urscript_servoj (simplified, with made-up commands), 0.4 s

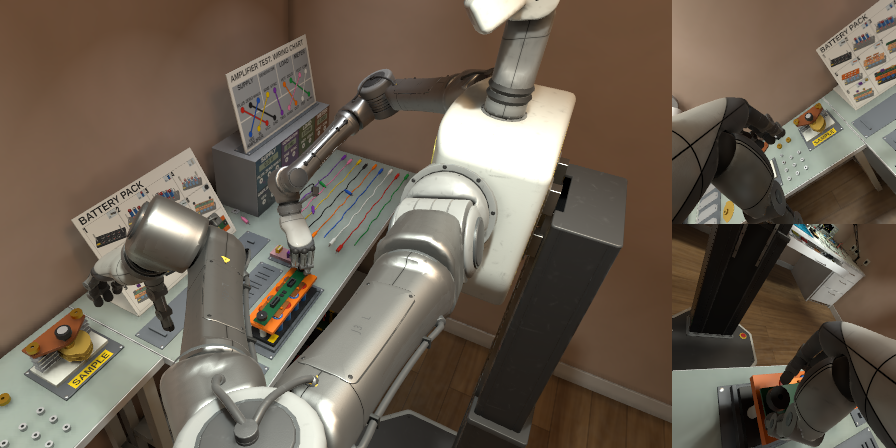R joints 61 42 -90 99 107 -55 -86, 462 -104 103, 1 1 -100, -77 64 0, 22, tips 14 24 134, 16 78 135, 6 46 80, -11 43 71. L joints -16 98 6 144 53 -58 64, 464 401 423, 0 0 -100, -100 0 0, 104, tips 9 10 133, 25 -112 135, 7 -113 135, -11 -113 131. Torso joints 929. Base. Camera -19 739 1013, 33 -71 -62, -89 -46 5
right: servoj([1.0608, 0.7292, -1.5704, 1.7325, 1.8618, -0.9676, -1.5036])
right: rq_move(201)
right: set_thumb([0.014, 0.024, 0.134])
right: set_index([0.016, 0.078, 0.135])
right: set_middle([0.006, 0.046, 0.080])
right: set_ring([-0.011, 0.043, 0.071])
left: servoj([-0.2796, 1.7025, 0.1092, 2.5167, 0.9291, -1.0080, 1.1231])
left: rq_move(0)
left: set_thumb([0.009, 0.010, 0.133])
left: set_index([0.025, -0.112, 0.135])
left: set_middle([0.007, -0.113, 0.135])
left: set_ring([-0.011, -0.113, 0.131])
set_torso([0.929])
set_base([0.000, 0.000, 0.0000])

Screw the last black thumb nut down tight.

right: servoj([1.1751, 0.5110, -1.6724, 1.6051, 1.8228, -1.3934, -2.1130])
right: rq_move(200)
right: set_index([0.016, 0.077, 0.135])
right: set_middle([0.006, 0.047, 0.080])
right: set_ring([-0.011, 0.043, 0.072])
left: servoj([-0.2799, 1.7015, 0.1088, 2.5182, 0.9272, -1.0084, 1.1243])
set_base([0.000, 0.000, -0.0003])
